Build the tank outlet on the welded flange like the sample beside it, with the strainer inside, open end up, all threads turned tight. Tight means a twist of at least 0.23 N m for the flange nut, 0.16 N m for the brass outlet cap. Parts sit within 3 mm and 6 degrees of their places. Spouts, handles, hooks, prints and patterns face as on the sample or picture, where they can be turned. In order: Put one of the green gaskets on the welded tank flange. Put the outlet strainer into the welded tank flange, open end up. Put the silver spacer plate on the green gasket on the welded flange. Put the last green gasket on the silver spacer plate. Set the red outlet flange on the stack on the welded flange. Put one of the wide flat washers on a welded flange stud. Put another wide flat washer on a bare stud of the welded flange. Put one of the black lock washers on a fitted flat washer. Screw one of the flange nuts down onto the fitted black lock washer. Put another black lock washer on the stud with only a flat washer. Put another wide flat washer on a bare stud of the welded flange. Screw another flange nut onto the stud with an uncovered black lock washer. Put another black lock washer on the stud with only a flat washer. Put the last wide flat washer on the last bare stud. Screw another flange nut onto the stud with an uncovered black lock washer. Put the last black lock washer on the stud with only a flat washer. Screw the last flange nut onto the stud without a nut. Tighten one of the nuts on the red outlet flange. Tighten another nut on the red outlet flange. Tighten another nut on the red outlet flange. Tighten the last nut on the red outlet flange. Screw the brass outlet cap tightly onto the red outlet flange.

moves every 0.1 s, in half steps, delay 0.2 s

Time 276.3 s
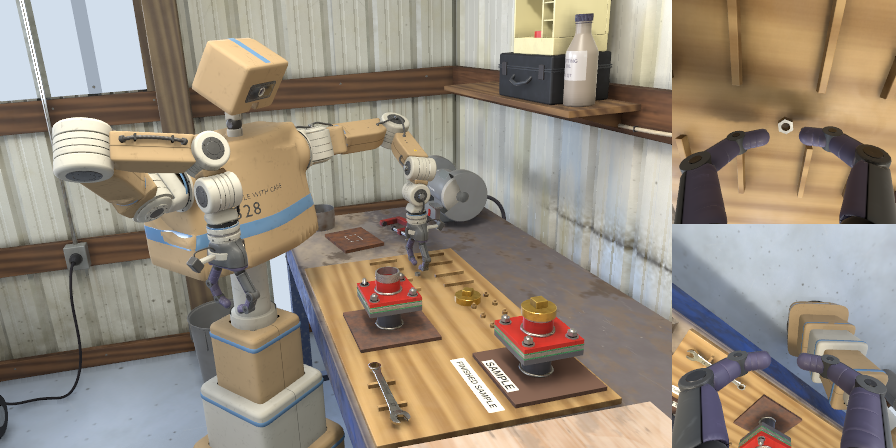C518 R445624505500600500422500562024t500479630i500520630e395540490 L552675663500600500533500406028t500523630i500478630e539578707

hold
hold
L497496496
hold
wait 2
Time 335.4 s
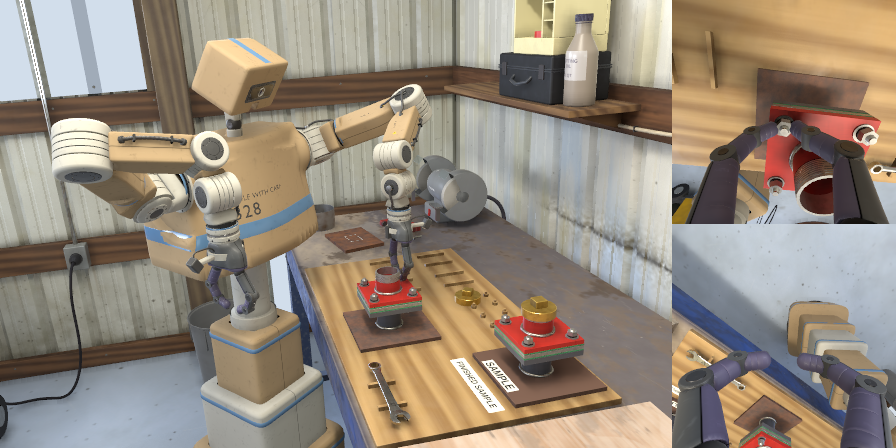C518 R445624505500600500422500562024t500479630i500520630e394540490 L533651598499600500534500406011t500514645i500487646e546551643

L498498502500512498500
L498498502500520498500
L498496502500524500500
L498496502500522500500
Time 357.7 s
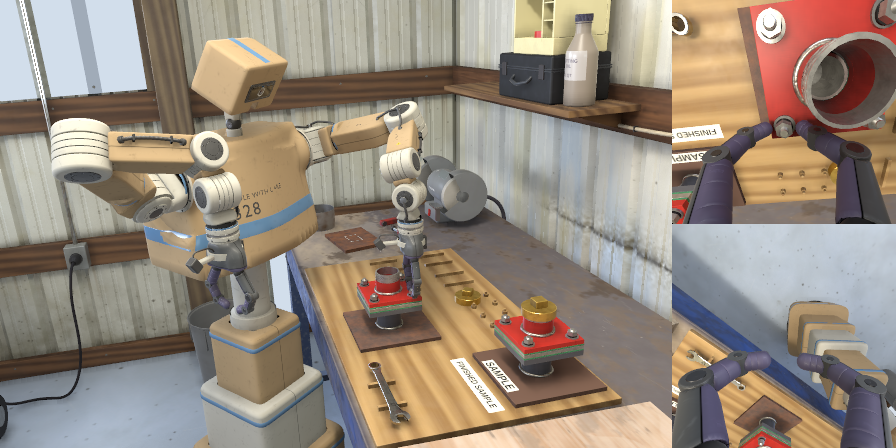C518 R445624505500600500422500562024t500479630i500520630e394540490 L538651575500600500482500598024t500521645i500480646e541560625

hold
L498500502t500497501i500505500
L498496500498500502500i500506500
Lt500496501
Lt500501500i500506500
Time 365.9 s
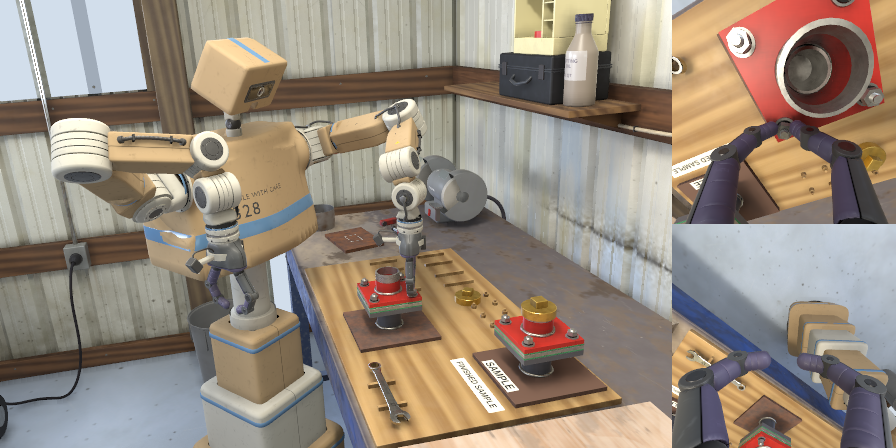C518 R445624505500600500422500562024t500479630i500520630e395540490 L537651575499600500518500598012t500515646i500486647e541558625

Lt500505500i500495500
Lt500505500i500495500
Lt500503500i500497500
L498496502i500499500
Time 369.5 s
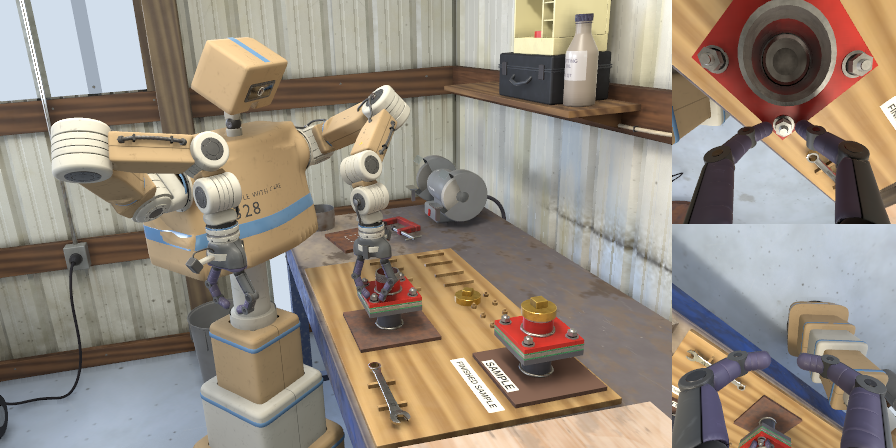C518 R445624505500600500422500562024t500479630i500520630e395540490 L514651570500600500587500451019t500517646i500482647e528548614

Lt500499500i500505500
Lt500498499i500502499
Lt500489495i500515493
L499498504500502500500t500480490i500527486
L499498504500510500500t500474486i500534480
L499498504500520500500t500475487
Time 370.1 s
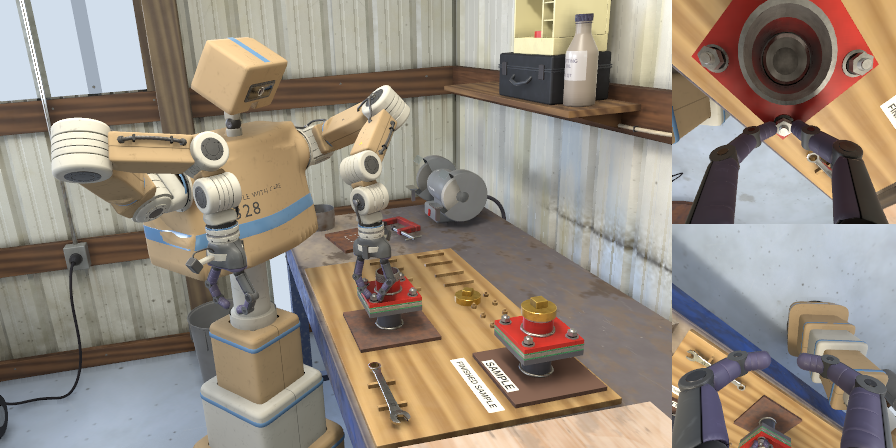C518 R445624505500600500422500562024t500479630i500520630e395540490 L514651570500600500587500451011t500514646i500486646e528548614

L499496504500526500500
L499496504500526500500
L499496504500526500500
L499496504500526500500
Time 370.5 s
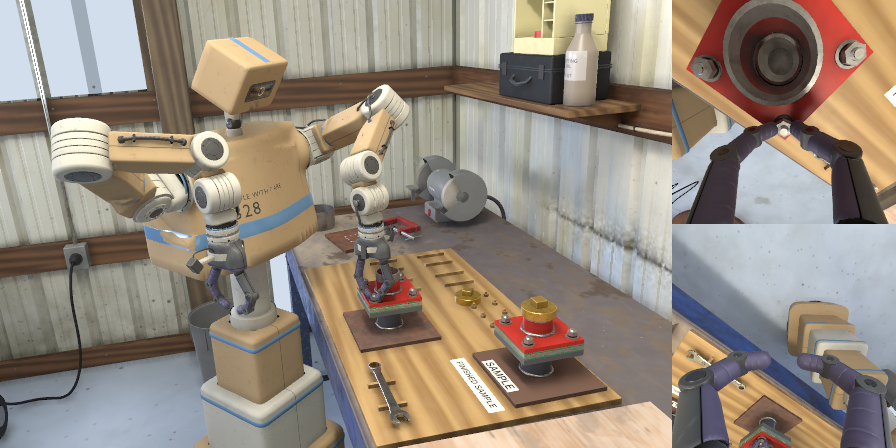C518 R445624505500600500422500562024t500479630i500520630e394540490 L514651570500600500578500437010t500514646i500487646e527548614

L499496504500526500500
L499496504498526500500
L499496504498526500500
L499496504500524500500
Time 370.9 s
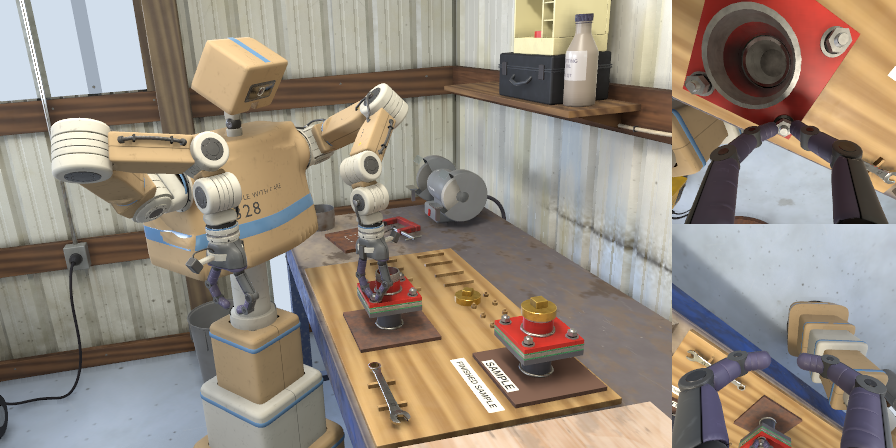C518 R445624505500600500422500562024t500479630i500520630e394540490 L514651570500600500565500424010t500514646i500487646e527547614

L498496502500524500500
L498496502500526500500
L499496504500526500500e489492496
L499496504500526500500
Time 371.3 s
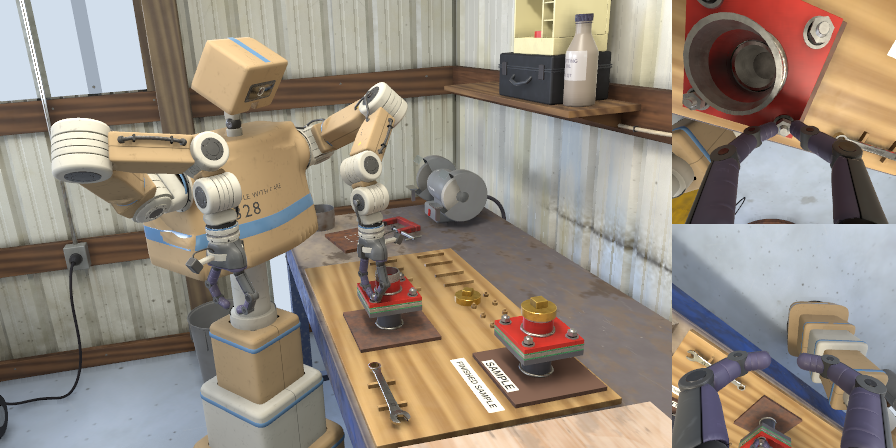C518 R445624505500600500422500562024t500479630i500520630e394540490 L514651570500600500549500413010t500514646i500487646e526546614

L499496504500526500500e500502500
L499496504500526500500e508510501
L499496504498526500500
L499496504498524500500
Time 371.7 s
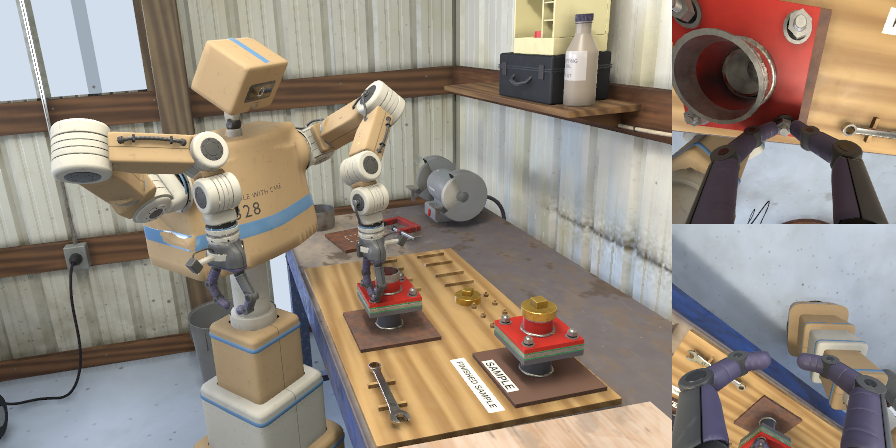C518 R445624505500600500422500562024t500479630i500520630e394540490 L514651570500600500532500405010t500514646i500487646e526546614

L499496504500514500500
hold
hold
Lt500487494i500518492
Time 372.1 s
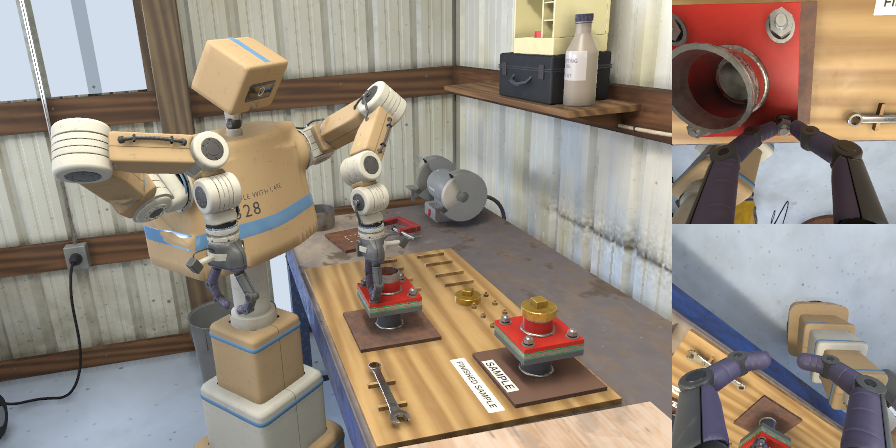C518 R445624505500600500422500562024t500479630i500520630e394540490 L514651570500600500522500402011t500514646i500486646e526546614

Lt500501500i500501500
Lt500502500i500498500
Lt500504500i500496500
Lt500505500i500494500
Lt500505500
Lt500503500
hold
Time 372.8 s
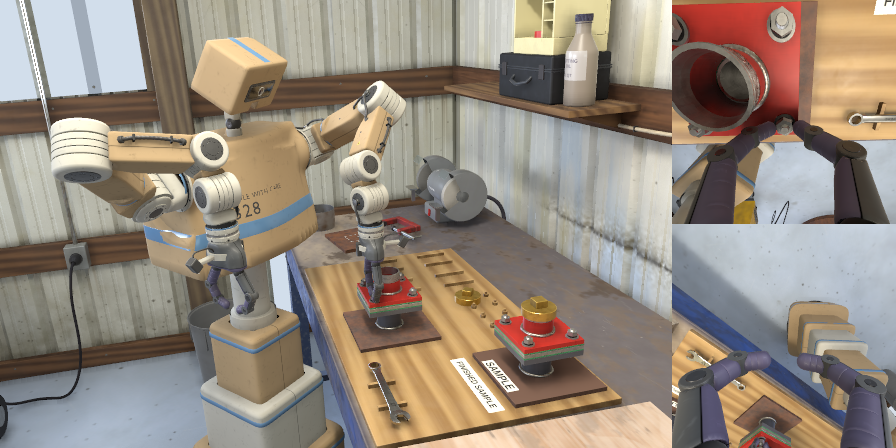C518 R445624505500600500422500562024t500479630i500520630e395540490 L514651570500600500522500402021t500519646i500482646e526546614

hold
hold
L498498502500484500500
L498498502500452500500
L501498504500430500500
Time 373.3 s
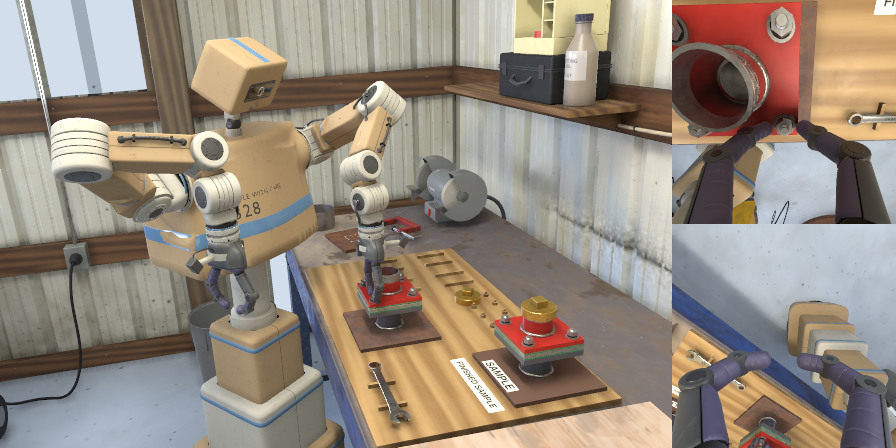C518 R445624505500600500422500562024t500479630i500520630e395540490 L514651570500600500526500403025t500521646i500479646e526546614

L501498504500422500500
L501498504500420500500
L499496504500420500500
L499496504500422498500
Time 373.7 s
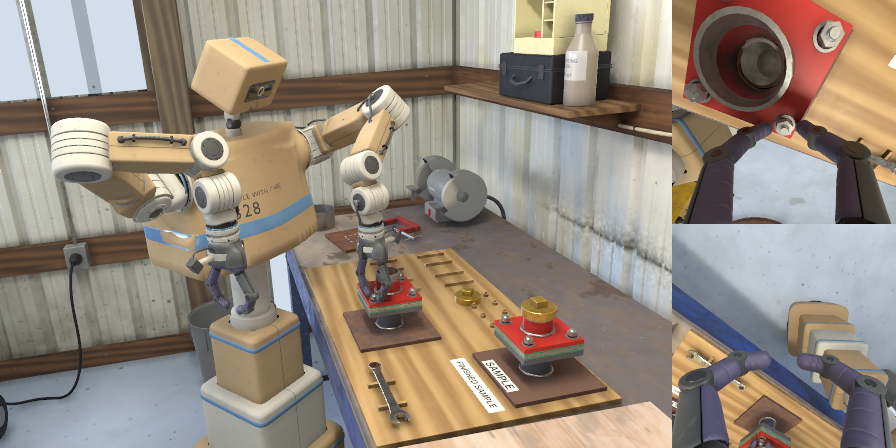C518 R445624505500600500422500562024t500479630i500520630e395540490 L514651570499600500573500431025t500521646i500479646e529549615

L500498502500422498500e504510499
L498498502500438500500
L498498502500470500500
L501498504500492500500
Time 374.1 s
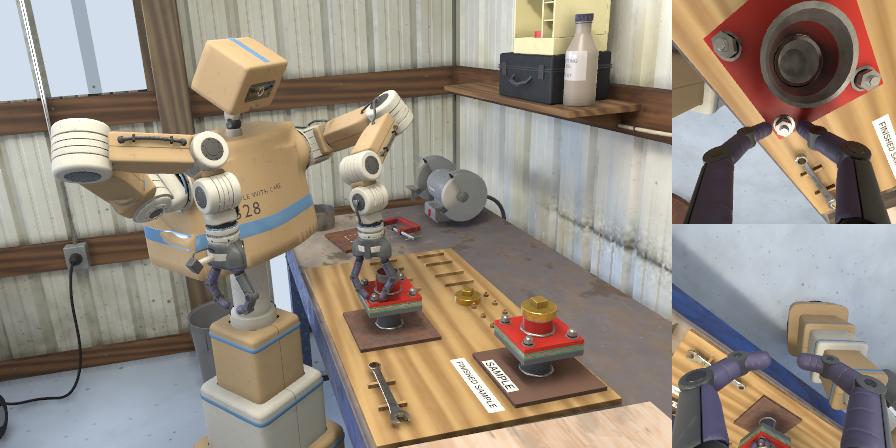C518 R445624505500600500422500562024t500479630i500520630e394540490 L514650570500600500598500478025t500521646i500479646e530552615

hold
hold
Lt500495500i500505500
hold
Lt500495500
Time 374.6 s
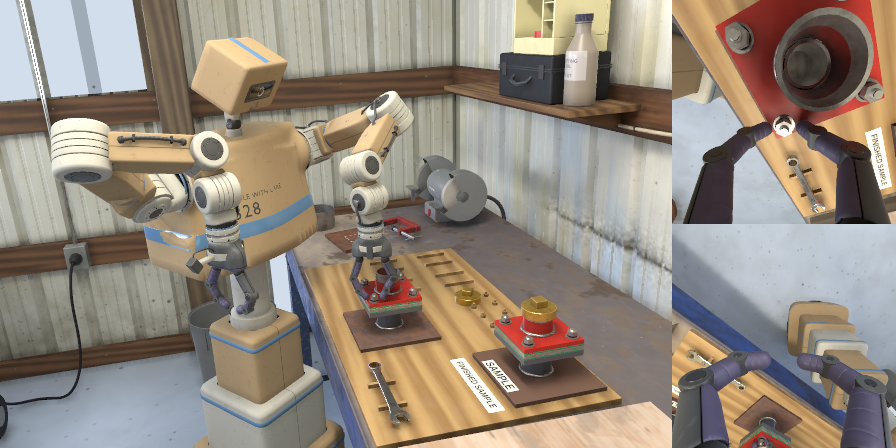C518 R445624505500600500422500562024t500479630i500520630e394540490 L514651570500600500598500482025t500521646i500479646e530552615

Lt500495500i500505500
Lt500495500i500505500
Lt500500499i500505500
L501498504500502500500t500491496i500512495
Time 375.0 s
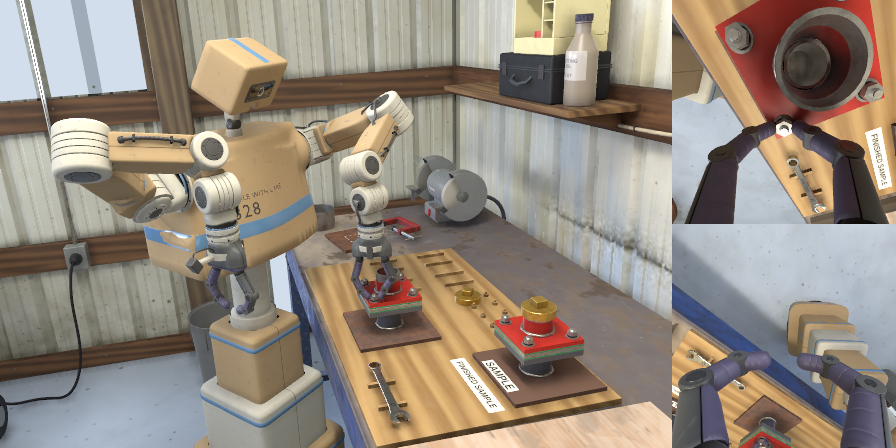C518 R445624505500600500422500562024t500479630i500520630e394540490 L514651570500600500598500482014t500515647i500485647e530552615

L501498504500508500500t500482491i500525487
L501498504500516500500t500475487i500534479
L501498504500520500500
L499498504500520500500t500476488
L498496502498518500500
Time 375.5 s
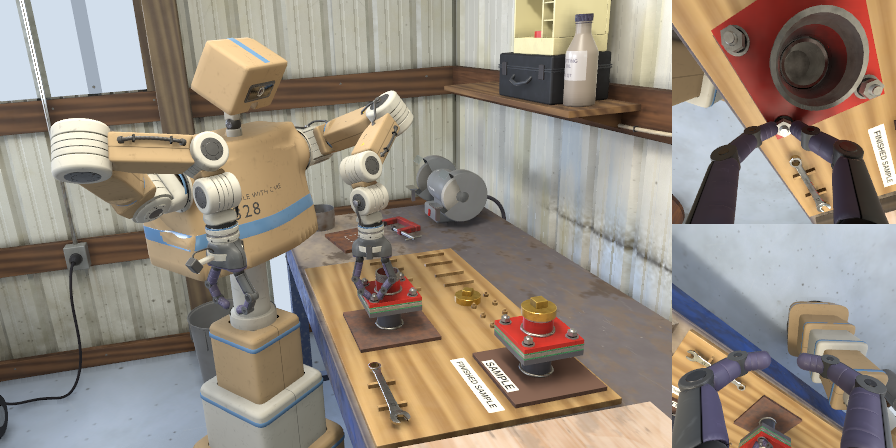C518 R445624505500600500422500562024t500479630i500520630e395540490 L514651570500600500596500474011t500514645i500487646e530552615

L498496502498520500500
L499496504500520500500
L499496504500520500500
hold
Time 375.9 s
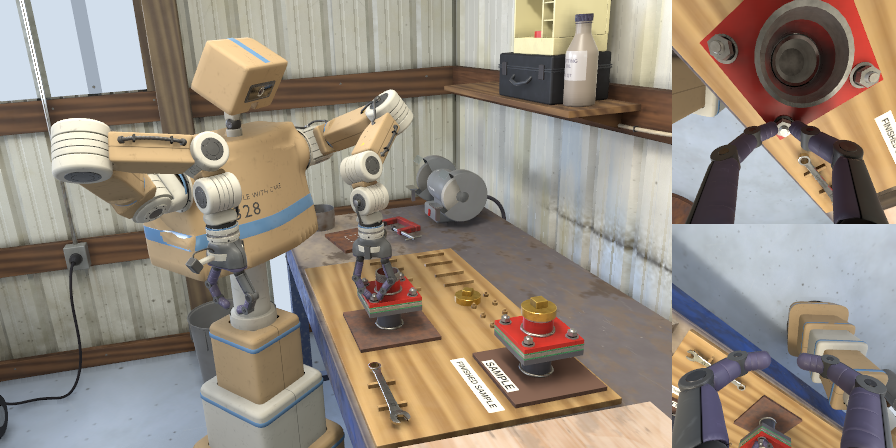C518 R445624505500600500422500562024t500479630i500520630e395540490 L514651570500600500592500460011t500514645i500487646e530551615

L499498504500504500500
hold
hold
L498496502500510500500
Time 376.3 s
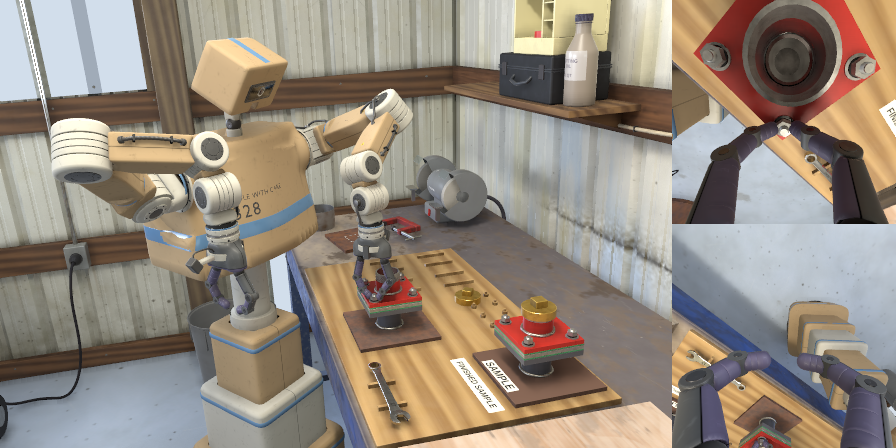C518 R445624505500600500422500562024t500479630i500520630e394540490 L514651570500600500589500454010t500514645i500487646e530551615

L498496502500520500500
L499496504500522500500
L499496504500522500500
L498498502500522500500
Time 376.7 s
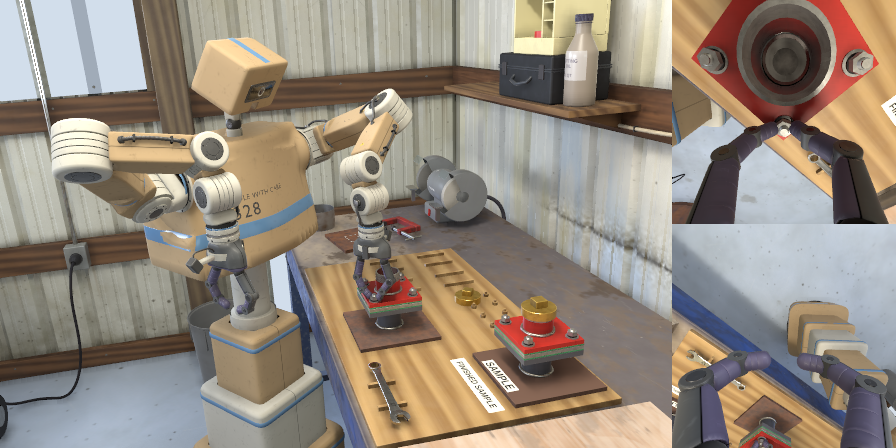C518 R445624505500600500422500562024t500479630i500520630e394540490 L514651570500600500585500447011t500514645i500487646e529550615

L498496502498522500500
L499496504498514500500
L499498504500506500500
hold
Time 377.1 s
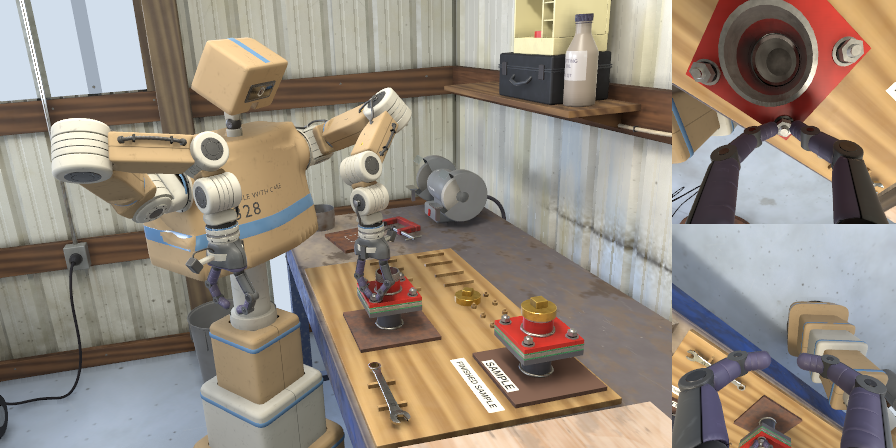C518 R445624505500600500422500562024t500479630i500520630e394540490 L514651570500600500576500435011t500514645i500487646e529550615

hold
L499496504500510500500
L499496504500516500500
L498498502500520500500
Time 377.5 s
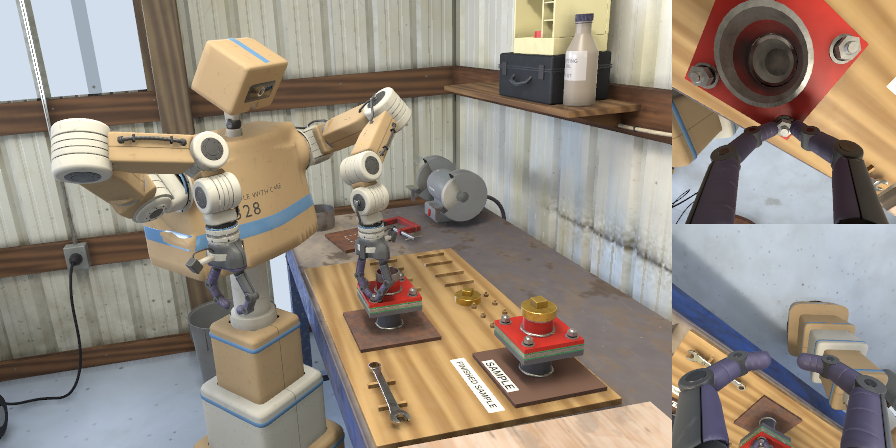C518 R445624505500600500422500562024t500479630i500520630e394540490 L514651570500600500575500434011t500514645i500487646e529550614

L498498502500520500500
L499496504498520500500
L499496504498518500500
L499498504500512500500
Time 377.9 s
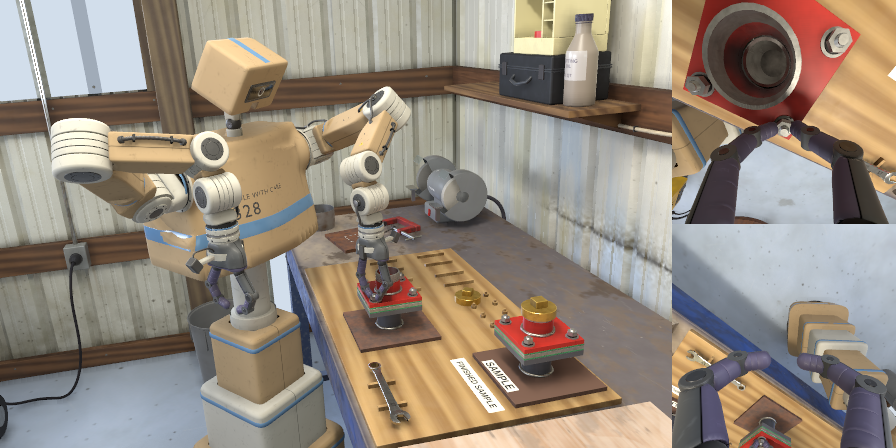C518 R445624505500600500422500562024t500479630i500520630e394540490 L514651570500600500566500424011t500514645i500487646e528549614

hold
hold
L498496502500512500500
L498496502500520500500
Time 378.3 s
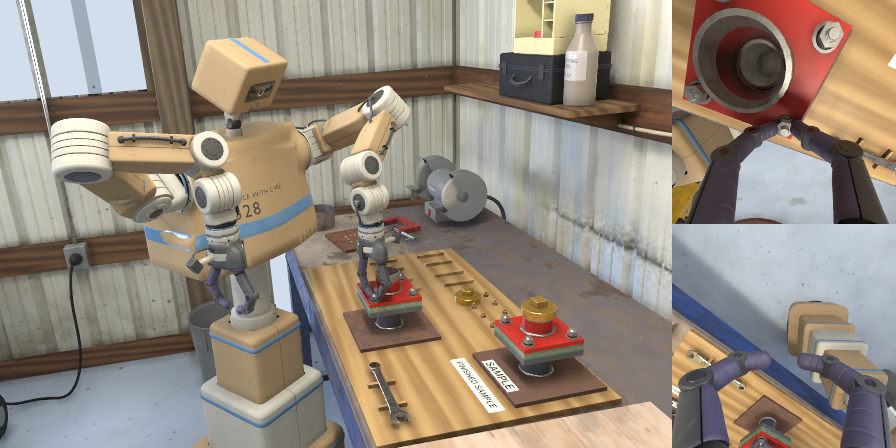C518 R445624505500600500422500562024t500479630i500520630e394540490 L514651570500600500561500421011t500514646i500487646e528549614

L499498504500524500500e492492497
L499498504500524500500
L499496504500516500500
hold
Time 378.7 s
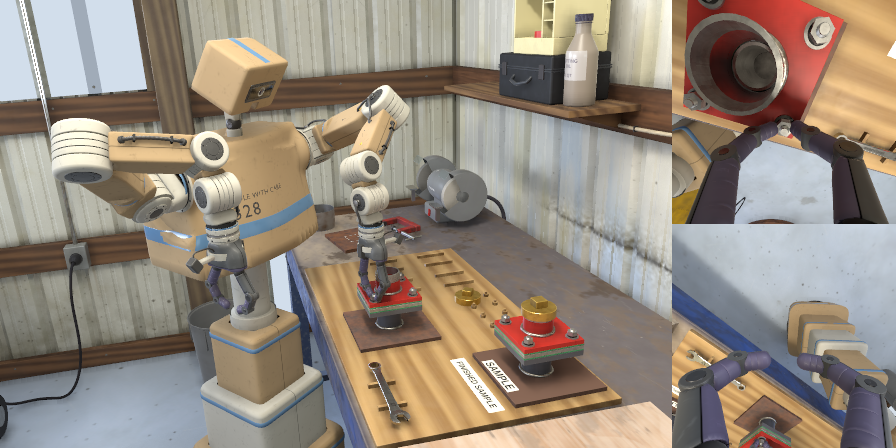C518 R445624505500600500422500562024t500479630i500520630e394540490 L514651570500600500550500413011t500514646i500487646e527547614

hold
L499498504500510500500
L499498504500518500500
L499496504500520500500
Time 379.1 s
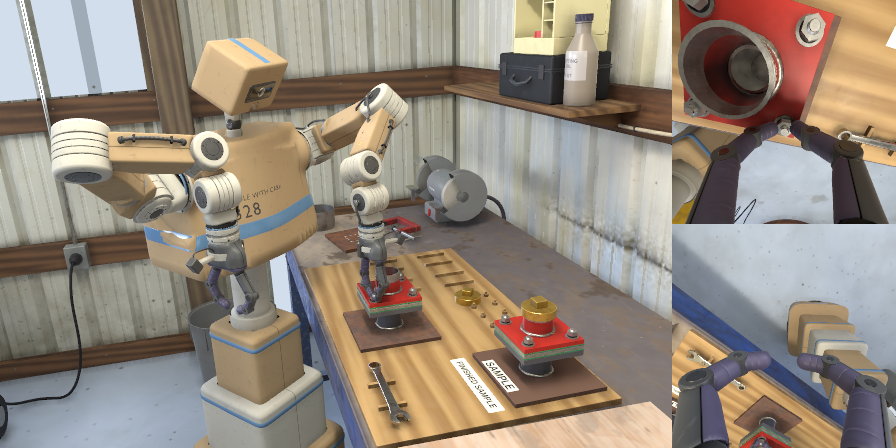C518 R445624505500600500422500562024t500479630i500520630e394540490 L514651570500600500546500411011t500514646i500487646e527547614

L499496504500518500500
L499498504500512500500
hold
hold
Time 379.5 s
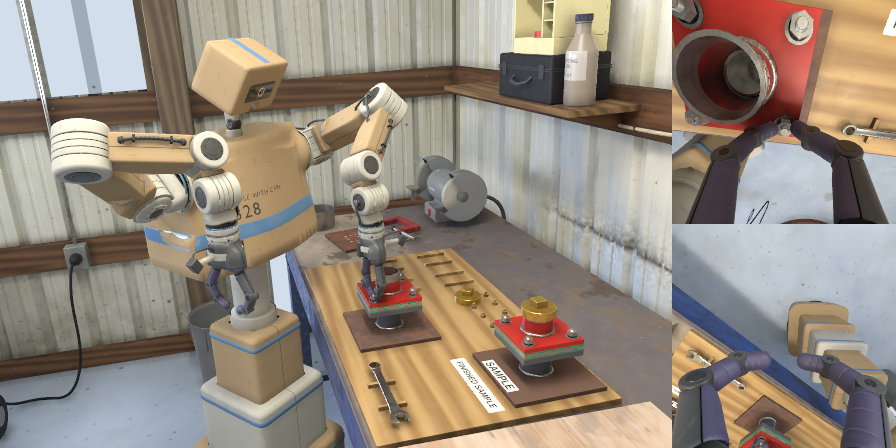C518 R445624505500600500422500562024t500479630i500520630e394540490 L514651570500600500535500406011t500515646i500487646e526547614

L498496502498508500500
L498496502500514500500
L499498504500512500500
hold
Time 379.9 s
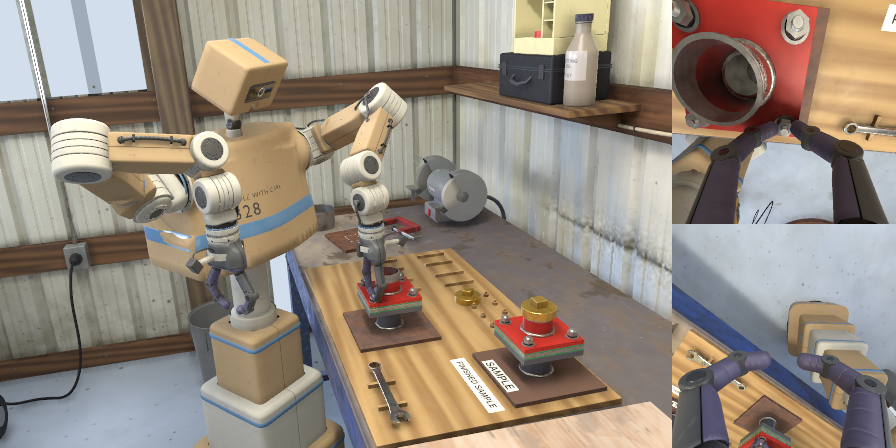C518 R445624505500600500422500562024t500479630i500520630e394540490 L514651570500600500532500405011t500514646i500487646e526546614

hold
Lt500481491i500526486
Lt500494498i500510497
Lt500501500i500499500
Lt500503500i500497500
L498498502t500505500i500495500
hold
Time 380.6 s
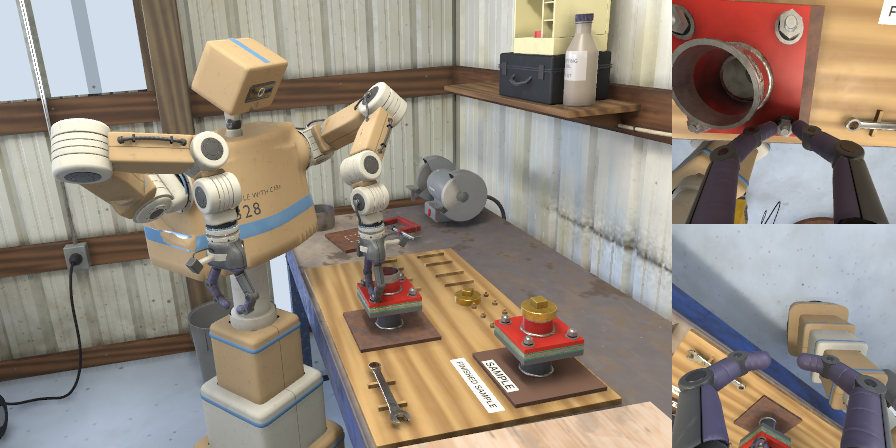C518 R445624505500600500422500562024t500479630i500520630e394540490 L514651570500600500528500404016t500517646i500484647e526546614

hold
Li500498500
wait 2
L501496504500494500500
L499496504500462500500
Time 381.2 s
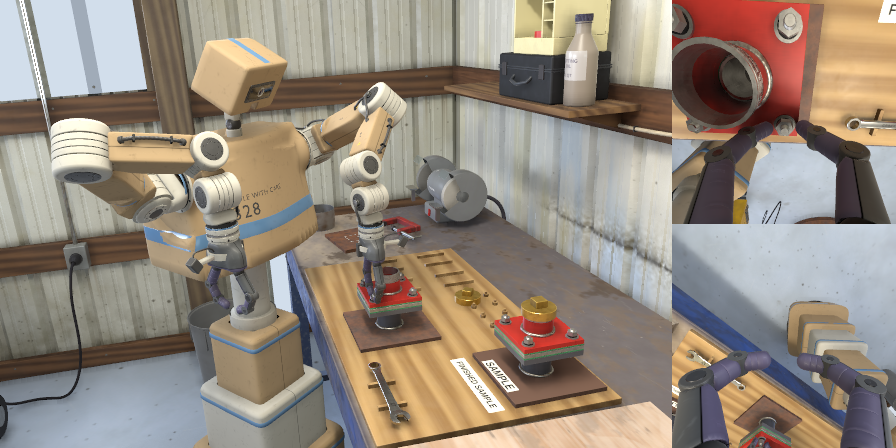C518 R445624505500600500422500562024t500479630i500520630e394540490 L514651570500600500528500404024t500521646i500480647e526546614

L498498502500426500500
L500498502500410500500
L500498502500406500500e510516501
L498498502500408500500
